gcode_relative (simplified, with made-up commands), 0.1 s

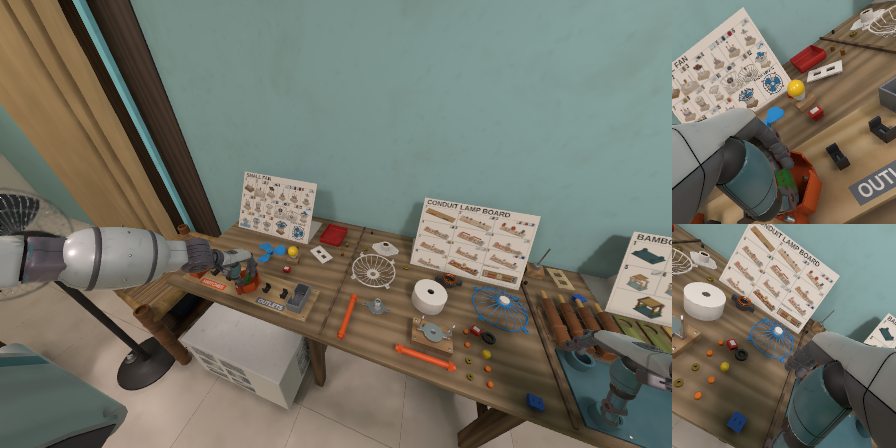R 494 -430 991, -7 0 -100, 100 0 -7, 119, tips 21 -14 152, 30 130 154, 6 130 154. L 553 555 862, 1 0 -100, -100 1 -1, 25, tips 22 -35 153, 34 -80 154, 8 -81 154. Base. Camera 126 29 1552, 76 27 -60, 34 -94 0

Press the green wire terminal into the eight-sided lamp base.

T2 G91 G1 X1.0 Y0.3 Z-1.7 A0.0 B0.0 C-0.8 S10.8
